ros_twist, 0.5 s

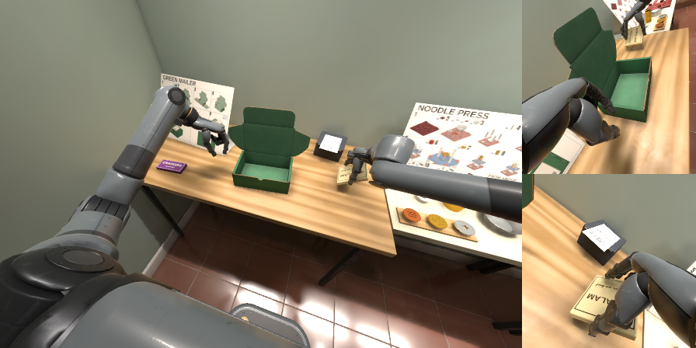R 669 -158 878, 3 7 -100, 100 4 3, 88, tips 17 -8 123, 27 89 128, 6 105 124, -18 107 120. L 559 330 936, -18 -17 -97, -71 70 1, 10, tips 17 -28 124, 25 -65 125, 6 -44 75, -13 -40 66. Head 18 47. Camera 126 25 1353, 65 21 -73, 31 -95 0

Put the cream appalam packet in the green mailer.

right_twist: {linear: {x: 0.000, y: 0.001, z: -0.008}, angular: {x: 0.04, y: -0.02, z: 0.00}}
right_gripper: {position: 0.079}
right_thumb: {thumb_x: 0.002, thumb_y: -0.001, thumb_z: 0.002}
right_index: {index_x: -0.001, index_y: -0.001, index_z: -0.002}
right_middle: {middle_x: 0.000, middle_y: 0.004, middle_z: 0.000}
right_ring: {ring_x: -0.001, ring_y: 0.019, ring_z: -0.007}
left_twist: {linear: {x: 0.000, y: 0.000, z: 0.000}, angular: {x: 0.00, y: 0.00, z: 0.00}}
left_gripper: {position: 0.011}
left_thumb: {thumb_x: 0.000, thumb_y: 0.000, thumb_z: 0.000}
left_index: {index_x: 0.000, index_y: 0.000, index_z: 0.000}
left_middle: {middle_x: 0.000, middle_y: 0.000, middle_z: 0.000}
left_ring: {ring_x: 0.000, ring_y: 0.000, ring_z: 0.000}
head: {pan: 0.00, tilt: 0.00}
